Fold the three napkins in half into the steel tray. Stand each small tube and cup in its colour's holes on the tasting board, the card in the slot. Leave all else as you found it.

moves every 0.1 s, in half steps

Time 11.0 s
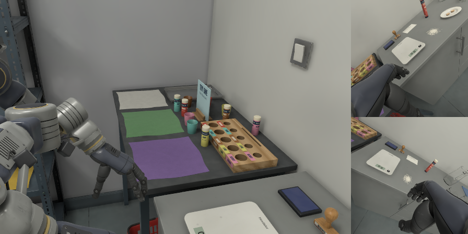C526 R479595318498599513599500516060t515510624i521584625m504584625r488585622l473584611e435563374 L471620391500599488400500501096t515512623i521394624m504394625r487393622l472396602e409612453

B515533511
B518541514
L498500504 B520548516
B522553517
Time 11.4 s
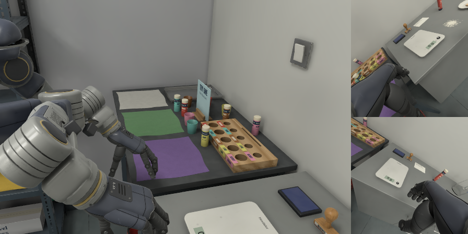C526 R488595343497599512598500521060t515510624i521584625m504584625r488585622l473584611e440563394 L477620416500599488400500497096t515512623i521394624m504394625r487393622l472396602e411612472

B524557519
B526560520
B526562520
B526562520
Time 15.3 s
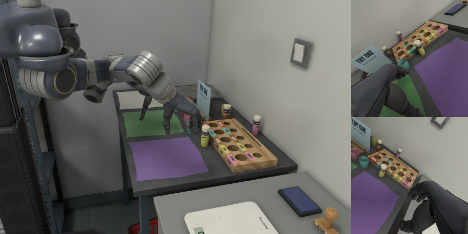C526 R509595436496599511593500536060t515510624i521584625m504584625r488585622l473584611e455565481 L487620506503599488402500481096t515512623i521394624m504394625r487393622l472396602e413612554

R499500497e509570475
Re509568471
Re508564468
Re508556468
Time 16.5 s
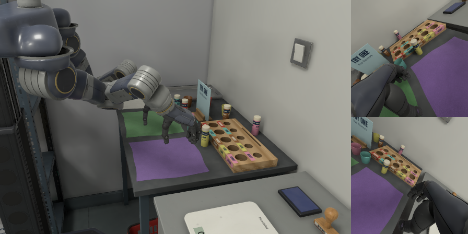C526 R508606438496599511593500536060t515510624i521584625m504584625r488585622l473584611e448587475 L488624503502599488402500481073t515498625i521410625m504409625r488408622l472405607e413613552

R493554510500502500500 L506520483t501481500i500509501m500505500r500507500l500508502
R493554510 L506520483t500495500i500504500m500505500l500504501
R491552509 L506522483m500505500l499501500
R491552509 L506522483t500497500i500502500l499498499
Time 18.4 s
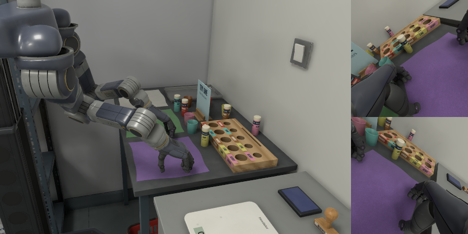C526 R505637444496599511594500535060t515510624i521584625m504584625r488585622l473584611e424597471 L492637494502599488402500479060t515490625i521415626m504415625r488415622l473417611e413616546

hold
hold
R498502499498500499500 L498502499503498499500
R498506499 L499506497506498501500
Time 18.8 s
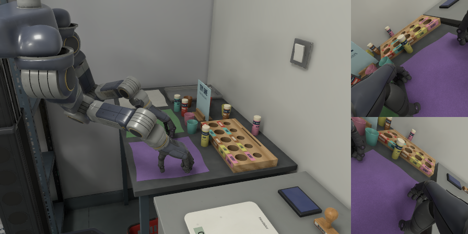C526 R505637444496599511594500535060t515510624i521584625m504584625r488585622l473584611e423597471 L492637494503599489402500479060t515490625i521415626m504415625r488415622l473417611e413616546

R497510501496500498500 L499510497506500501500
R498510499 L499508497506500501500e511496505
R498508499498500499500 L499508497505500502500
R498506499498500499500 L499508497505500502500
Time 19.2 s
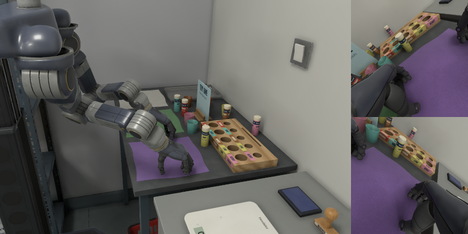C526 R505639445497600509594500534059t515510624i521584625m504584625r488585622l473584611e421597471 L492639494502600493402500479060t515490625i521415626m504416625r488415622l473417611e416616546

R498506499498500499500
L498506499502500501500
hold
hold
Rt500504500i500496500m500496501r500496500 Lt499496500i500504500m500504501r500504500
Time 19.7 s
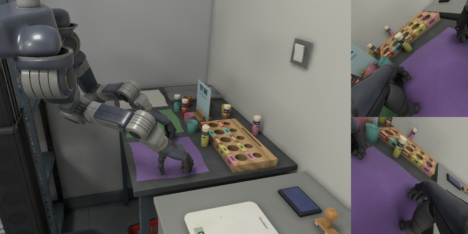C526 R505639445498600508594499535059t515510624i521584625m504584625r488585622l473584611e420597471 L492639494502600495402501479060t515490625i521415626m504416625r488415622l473417611e416615546

Rt500505500i500495500r500495500l499502498 Lt499495500m500505501r500505500l499497498
Rt500505500i500495500m500495500r500495500 Li500505500r500505500l499497498
Rt500504500i500495500m500495500r500495500 Lt500496500i500505500m499505500r500505500l499497498
Rt500504500i500495500r500495500l500496500 Lt500496500i500505500r500505500l499497498
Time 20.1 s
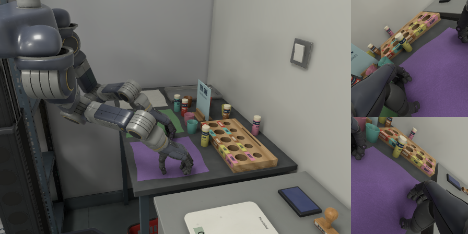C526 R505639445498600508594499535050t515515624i521578625m504582625r488579622l472585609e420598471 L493639494502600495402501479053t515487625i521421626m505418625r488421622l473417611e416615546

Rt500504500i500495500m500500501r500495500l500494500 L495506498t500496500i500506500m499500500r500505500l499497498
Rt500504500i500495500r500495500l500494500 Li500506500r500505500l499492498
Rt500504500i500495500r500495500l500495500 Lt500495500i500506500r500505500
Rt500504500i500495500r500495500l500495500 Li500506500m500500501r500505500
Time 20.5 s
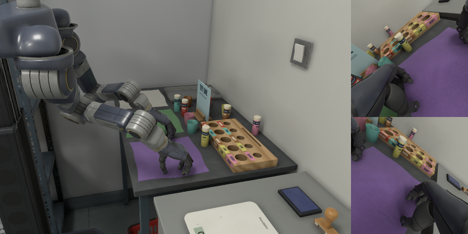C526 R505639445498600508594499535043t515519624i521571625m504583625r488572622l472578609e420598471 L492639493502600495402501479048t514486625i521429626m504416625r488428622l472411609e416615546

Rt500504500i500495500r500495500l500495500 Lt501495500i500506500r500505500
Rt500504500i500495500r500495500l500495500 Li500506500r500505500
Rt500504500i500495500r500495500l500495500 Lt500494500i500506500r500505500
Rt500504500i500495500r500495500l500495500 Li500506500r500505500
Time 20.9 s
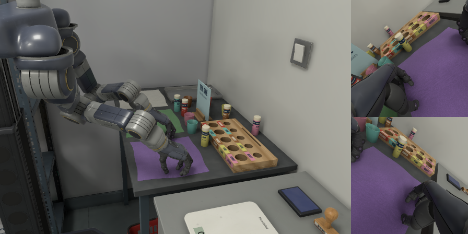C526 R505639445498600508594499535035t515524624i521565626m504583625r488566622l472571609e420598471 L492639493502600495402501479042t515483625i521437626m504416625r488434622l472409609e416615546

Rt500504500i500495500r500495500l500495500 Lt500494500i500506500r500505500
Rt500504500i500494500r500494500l500495500 Lt500493500i500506500r500505500
Rt500505500i500494500r500494500l500495500 Li500507500r500505500
Rt500505500i500494500r500494500l500495500 Lt500497499i500507500m500501500r500505500
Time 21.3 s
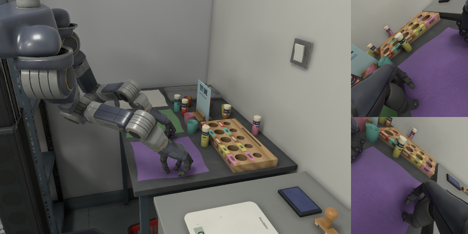C526 R505639445498600508594499534027t515529625i521558626m504583625r488558622l472565609e420598471 L492639493502600495402501479037t515481625i521444626m504415626r488441622l472409609e416615546

Rt500504500i500494500r500494500l500495500 Li500507499r500505500
Rt500505500i500494500r500494500l500495500 Lt500496499i500506498r500503500
Rt500505500i500494499r500494500l500495500 Lt502480496i499509496m500504500r500494500l501501500
Rt500505500i500494498r500494500l501495500 Lt503464489i498514493m500509499
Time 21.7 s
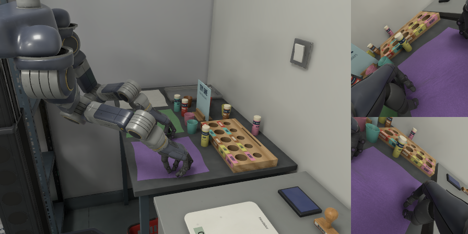C526 R505639445498600508594499534017t515535625i521551626m504583625r488551622l472558609e420598471 L492639494502600495402501479026t515476624i521454624m504416625r488443622l472410609e416615546

Rt500505500l501495500 Lt505459482i498518490m500513498l500503501
Rt500505500l500495500 Li497516491m500513498r499500500l500503501
Rt500507499l500495500 Lt505474487i496518491m500511499r500503500
Rt500508499l500496500 Lt507483492i497517491m500507499r500505500l501500500
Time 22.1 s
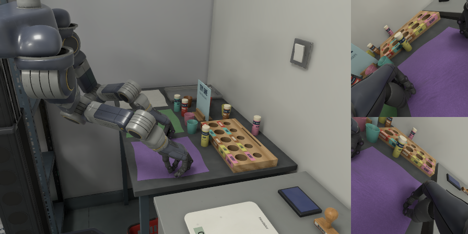C526 R505639445498600508594499534013t515538625i521549625m504583626r488547622l472552609e420598471 L492640494502600495402501479000t512449615i520459622m505428623r487440622l472413610e416616546

Rt500508499 Lt503518509i501494502m499499502l500500499
Lt504515509i501494503m499501502r500506500l500502499
Rt500508499i499499500m500499500r500507500l500503500 Lt505511507m500501502r500506500l500503499
Rt502522491i498490496m500494499r500514500l500513500 Lt505504504m500503502r500506500l500504500
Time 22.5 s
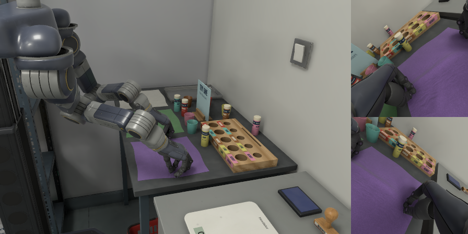C526 R505639445498600508594499534012t515541626i521551626m504584626r488548622l472550609e420597471 L492640494502600495402501479000t510456622i521457623m504430624r487446622l472416609e416615546

R500500500500500500500t504537480i497479490m500487497r500511500l500512500 L500500500500500500500t505503503m500503501r500506499l500506500
Rt507544473i497473486m500484497r500505500l500506500 Lt505502502m500504500r500505499l500506500
Rt508538477 Lt505501502m500505500r500503500l500505500
Rt509522486i497481489 Lt504501502l500505500
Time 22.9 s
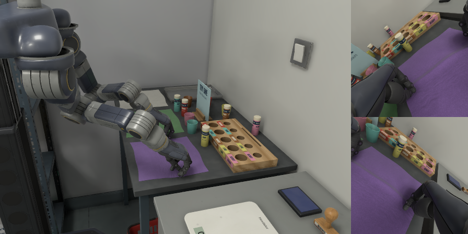C526 R505639445498600508594499535000t511565615i521543623m504572623r488559622l472560609e420597471 L493639494502600495402501479000t511452622i521455624m504433625r487453621l472423609e416615546

Rt509519488i497483490 Lm500505500l500505500
Rr500499500 Lt504501502m500499500l500505500
Lt506493497i499504499m500504499r500495500l500511500
R499498497t505483508i500504502m500500502r500496500l500496500 L497500497t508478488i498513494m500508497l500517500
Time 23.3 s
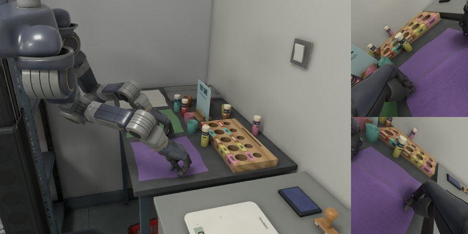C526 R505639445498600508594499535000t510564616i521543623m504571623r488558622l472560609e420597471 L493639494502600495402501479000t511450623i521453625m504434625r487452622l472431609e416615546

R499492497m500498502r500494500l500494500 L497496497t510464477i496523487m500515495r500499500l500518500
R497488497m500497501r500494500l501494500 L496488498t510467480l501512500
R496486498m500495500r500494499l501494500 L496484498t509469481
R498484499m500495500r500494499l500494500 L496484498i497517490
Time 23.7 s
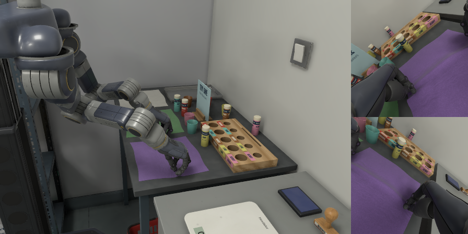C526 R505637444498600508594499535000t509551622i521546624m504568625r487551622l472553610e421597471 L492637493502600495402501479000t510442620i521458623m503437625r487451622l472449609e417615546

R498484499i500502500m500495500r500498500l500497500 L498484499499500502500i497517490
R498484499t506492502i500504501m500495500r500502500l500502500 L498484499
R498486499t505492502i501504501m500495500 L497484497t510475481i498514491r500498500l500498500
R499486497m500495500 L498486499t510476481i498513492
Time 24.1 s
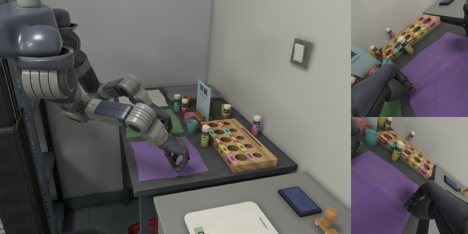C526 R505634445498600508594499534000t509548623i521545624m504561625r487550621l472552610e422597472 L492634493501600495402500479000t510442619i521458622m503437625r487450622l473449609e419615546

Rm500495500 L498492499t508482487i499510494m501509497
Rt504495501m500495500 Lt506489494i500504497m501507498
Rm500494500 Lt505497500i501499499m501505499
Rm500494499 Lt504505504i502495501m501502500
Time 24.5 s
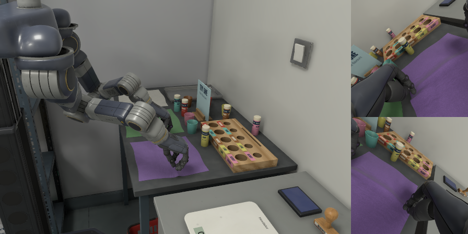C526 R505633444498600508594499534000t510546622i521544623m504557626r487551621l472553610e422597472 L492633493501600495402500479000t512443619i522459620m503437625r487449622l472447609e420614546

Rt504500500i501504502m501497499 Lt502511506i501491503m500501500
Rt504500500i502505502 Li501493502m500500499
Lt501508503m500501499
R496500498
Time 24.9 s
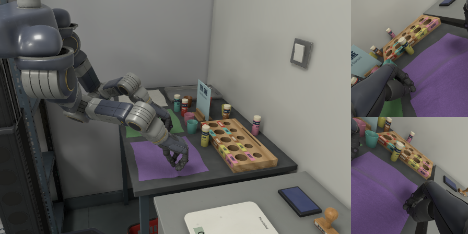C526 R505633444498600508594499534000t510546622i522545624m504556626r487551621l472553610e422597472 L492633493501600495402500479000t511446622i522454621m503437625r487449622l472447609e420614546

hold
Li502497502
Lt501507502
hold
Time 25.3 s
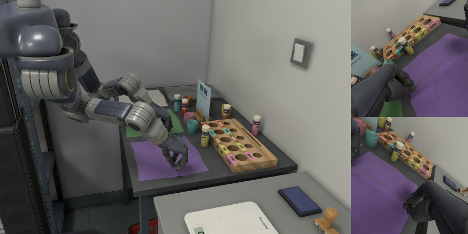C526 R505633444498600508594499535000t511546622i522546624m504556626r487551621l472553610e422597472 L492633493501600495402500479000t511449623i523452623m503437625r487449622l472447609e420614546

Rt502495501i502507502m499502499r500504501l499504501 Lt501509503i501496501m500498501r500496501l499496501
Rt501477504i503523505m499514501r499515503l497517503 Lt500526505i502480504m500485502r499481503l497484503
Rt500458503i503543504m500533501r499535502l498532500 Lt499540502i502461503m500471501r499463501l498466500
Rt501458500i500543500m500536500r500535500l500533497 Lt502540499i499460500m501476500r500463499l500468497
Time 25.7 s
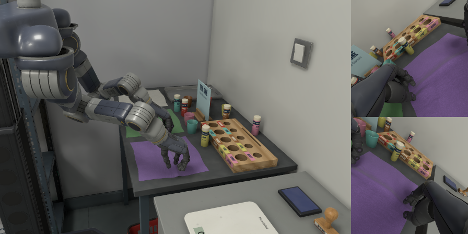C526 R505633444498600508594499535032t512523626i525568629m504572627r486569625l469571612e422597472 L492633493501600495402500479034t511475628i526431627m503422627r486428625l469428612e420614546

Rt502473498i499525498r501523498 Lt502529497i498472497m501481498l503475494
Ri497516496m500511498r501513498l502514495 Lt502515498i497487498r501488498l502487495
Ri498512497r501508498l502507497 Lt501506499m500495499
Rr500505499
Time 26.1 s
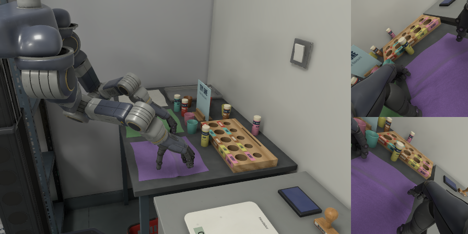C526 R505633444498600508594499535084t513497624i522594627m504597625r487595622l471596606e422597472 L492633493501600495402500479085t513503625i523402625m504403625r487403622l472404606e420614546

Rt501500500 Lt501500500i499500501
hold
Rt501501500i500504498 Lt501500500i498501501
Li499501500
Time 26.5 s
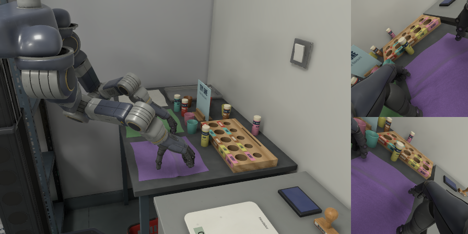C526 R505633444498600508594499535084t515497624i521596627m504597625r487597622l472597606e422597472 L492633493501600495402500479085t515503625i521403625m504403625r487402622l472403606e420614546

hold
Ri500504498
Ri500504498
R500506500499500502500i500504498 L498504499
R500516500i500504498 L497514497
R500522500i500504498 L497520497
R502524501502500501500i500504498 L496522498
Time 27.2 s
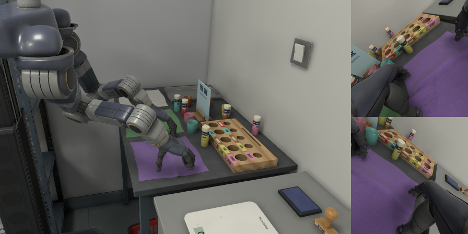C526 R505636445497600508594500534084t515497624i521596627m504597625r487597622l472597606e422597471 L492636493501600495402499479085t515503625i521403625m504403625r487402622l472403606e418615546

R499520502i500504498 L498518499
R500512500 L499512497
R500506500i500505498 L498506499
R498504499i500505498 L498504499
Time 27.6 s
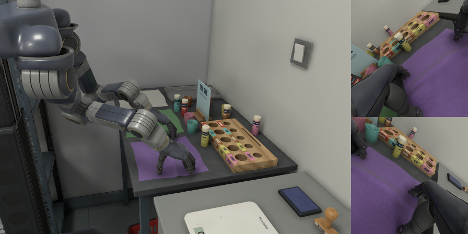C526 R505639445496600509594500534084t515497624i521596627m504597625r487597622l472597606e421598471 L492639493501600495402500479085t515503625i521403625m504403625r487402622l472403606e416616545

hold
hold
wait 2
Rt500505500i500504498m500495500r500496500l500499501 Lt500498499i500504500m500504500r500503500l501508503
Ri500496498m500494500r500490500l500492503 Lt500490499i500505500m500505500r500510500
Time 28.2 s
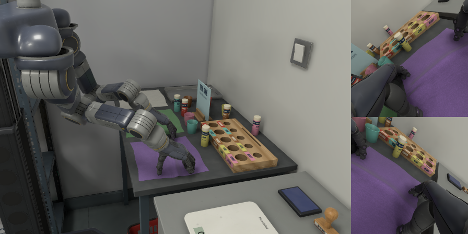C526 R505639445497600509594500534083t515499624i521596627m504597625r487596622l472597606e421598471 L492639493501600495402500479084t515503625i521404625m504403625r487403622l472405606e416616545

Rt500505500r500495500 Li500505500m500505500
Rt500505500i500494498m500494500r500495500 Lt500495500i500505500m500505500r500504500l500502501
Lt500498500i500505500m500505500r500502500
Rt500503500i500496500m500494501 Lm500505500
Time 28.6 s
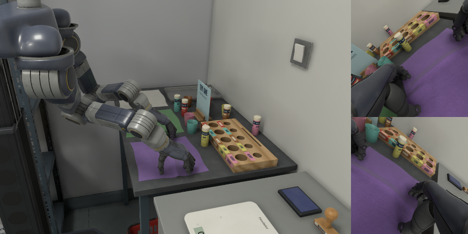C526 R505639445497600509594500534072t515505624i521590625m504593625r487588622l473586610e421598471 L492639493501600495402500479070t515494624i521411625m504408625r487412622l472411609e416616545

Rm500494501 Lm500505500
Lt500496500i500502500m500501500r500504500l500503500
Lt501500500i500501500m500504500r500500499l500499500
Rm500499500r500499500l500503499 Lt500501500r500499500l500499500
Rt500506500i500497500m500499500r500496500l500500499 Li500499500m499505501r500498500
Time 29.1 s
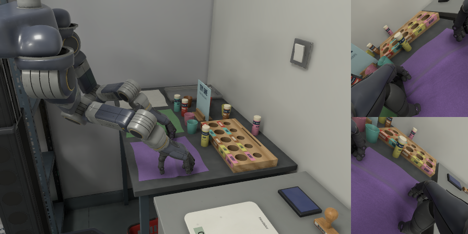C526 R505639445497600509594500535068t515506624i521587625m504592625r487587622l473586610e421598471 L492639493501600495402500479065t515492624i521414625m504411625r487413621l472410609e416616545

Rt500501500i500499500m500497500r500500499l499503499
Rt500504500i500497500m500498500r500497500l499500499
Rt500497500i500501500m500493500r500502500l499504499 L498502499502500501500m500504500
Rm500492500
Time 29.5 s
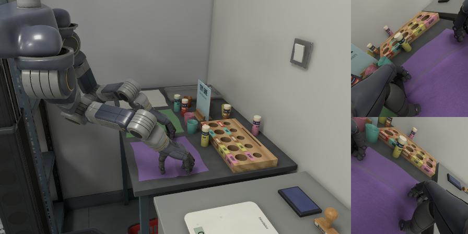C526 R505639445497600509594500535064t515510624i521585625m504592625r487585621l473584611e421598471 L492639493501600495402500479065t515493624i521413625m504412626r487413622l472411609e416616545

Rm500492500l500504499
Rm500493500l500504499
Rm500494500
hold
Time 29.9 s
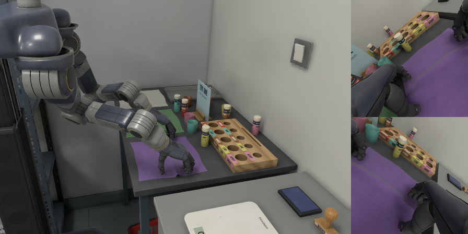C526 R505639445497600509594500535065t515507624i521586625m504587625r487587621l473590609e421598471 L492639493501600496402500479065t515493624i521413625m504413626r487413622l472411609e416616545

Rm500495500
R497502497500500500500 L496502498500500500500
R497502497501500498500 L496502498499500497500m500504499e496498505
R497504497502500496500 L496502498500500496500
Rm500497500
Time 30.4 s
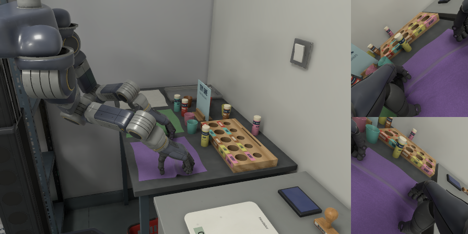C526 R506639445499600510594498535064t515506624i521586625m504585625r487587621l473590609e420598470 L492639493503600495402502479064t515493624i521413625m504416625r487413622l472411609e415616546

R496502498 Lm500499500
Rm500499500 Lm500497501
Rm500500501
Rt500505500i500495500m500494500r500495500l500494500 Lt500495500i500505500m500505500r500505500l500505500
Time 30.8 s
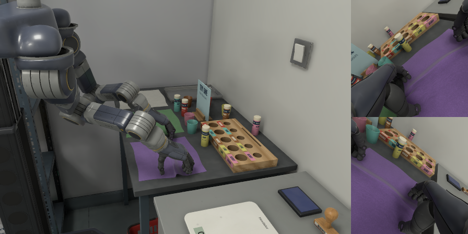C526 R505639445499600509594498535063t515507624i521586625m504584625r487587621l473589609e420598470 L492639493503600495402502479064t515493624i521413625m504414625r487413622l472411609e415616546

Rm500495500l500490500 Lm500505500
Rt500505500i500495500m500495500r500495500l500496500 Lt500494500i500505500m500505500r500505500l500504500
Rt500505500i500495500m500495500r500495500l500497500 Li500505500m500505500r500505500l500504500
R499502497i500495500m500495500r500495500 Lt500495500i500505500r500505500l500504500
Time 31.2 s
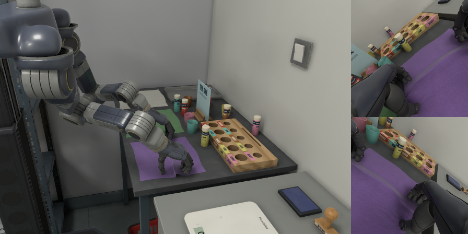C526 R505639445499600510594498535054t515511624i520579625m504582626r487580621l473581610e420598470 L491639493503600495402502479055t515490624i521420625m504420625r488420622l472419609e415616546

Rt500505500 Lt500495500
Rt500505500 Lt500493500i500502500r500505500l500505500
Rt501506500i500497500m500498500r500495500l500495500 Lt501486499i500505499m500503499r500505500
Rt501512498i500494499m500495499 Lt501480498i500508499m500505499l500504500
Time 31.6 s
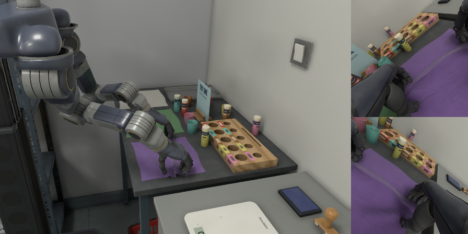C526 R505639445499600510594498535046t515517624i520575625m504580626r487575622l473577609e420598470 L491639493503600495402502479043t515482624i521426625m504423625r488426622l472424609e415616546

Rt501517497i500490499m500493499r500495500l500495500 Lt501481497i500508499m500506499r500503500l500503500
Rt501513498m500493499r500496500l500496500 Lt501490499i500506500m500506500r500505500l500505500
Rt500503500i500497500m500494500r500496500l500496500 Lt500499500m500505500r500507500l500506500
Rt499498501i500499500m500494500r500495500l500495500 Lt500503501r500506500l500506500
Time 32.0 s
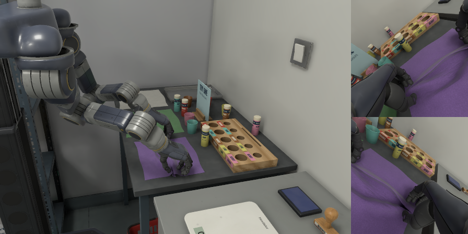C526 R506639445499600510594498535026t516530622i520567624m504575625r487569622l473572609e420598470 L492640493503600495402502479023t516470623i521433625m504430624r488433622l472430609e415616546

Rt499496501r500496500l500495500 Lt499504501m500503500r500505500l500505500
Rt499497501r500496500
Rt500497501l500498500 Lt500503501r500502500l500502500
Rt500497501i501501501m500497500 Lt500503501
Lm500501501r500501500l500501500
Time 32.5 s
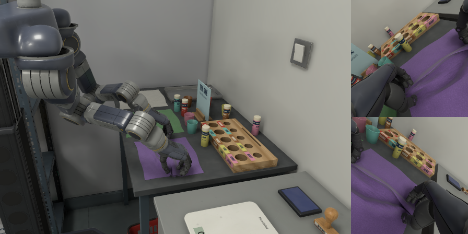C526 R505639445499600510594498535030t515525624i521568625m504573625r487565621l473567610e420598470 L492639493503600495402502479025t515473624i521433625m504432625r488437622l472435609e415616546

Rr500499500l500499500 Li500500501r500501500l500501500
Rt500502500i500498500m500496500 Lt500499500i500502500m500502500r500501500l501502500
Rt500508498i499495499m500494499r500499500l500499500 L498502499t500493498i500505499m500504499r500502500
R496504498t501514497i499492498m500492499r500499500l500499500 L498502499499500502500t501486497i500508498m500506499
Rt501514496i500492498m500492498r500498500l500498500 L498502499t501486497i500507499l500501500
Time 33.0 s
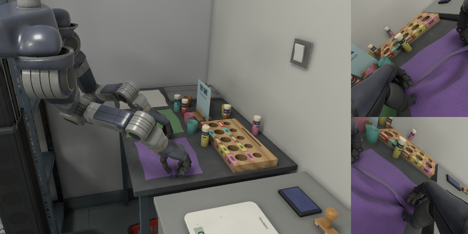C526 R505639445499600510594497535019t516532623i521563624m504570625r488564621l472566610e420598470 L492639493503600495402502479015t516467622i521438624m504435625r488439622l473436609e415616546

Ri500494499l500498500 Li500506499m500505499r500502500l500502500
Rt500506498i500496499m500494499r500497500l500497500 Li500504499m500505499r500503500l500503500
Lt499500500i500502500r500503500l500503500
Rt500503500i500497500m500496500r500498500l500498500 Lt499504501i500500501m500502500r500503500l500503500
